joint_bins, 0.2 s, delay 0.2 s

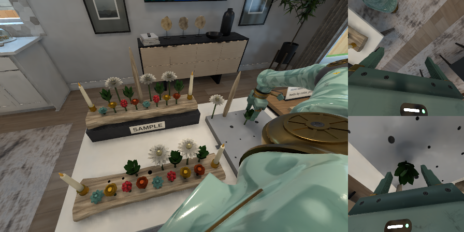R joints 70 96 -104 61 132 -69 -62, 214 -742 91, 0 0 -100, -64 77 0, 76. L joints 137 90 -117 122 144 -128 79, 326 423 309, 0 0 -100, 0 100 0, 110. Torso joints 397. Base. Head -43 44. Camera 106 -56 605, 52 -49 -70, -68 -73 0

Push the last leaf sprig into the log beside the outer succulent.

128 128 128 128 128 128 128 177 128 128 128 128 128 128 128 255 128 128 128 128 128 128
